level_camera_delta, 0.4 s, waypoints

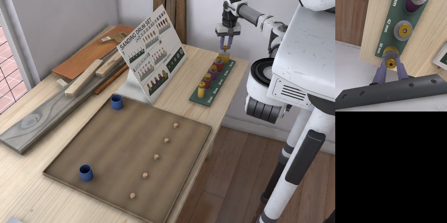R 295 847 1325, 0 100 0, -99 0 -15, 26. Base. Camera 952, 1 70 71, 100 -1 0

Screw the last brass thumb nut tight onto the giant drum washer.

R500512500500500500474
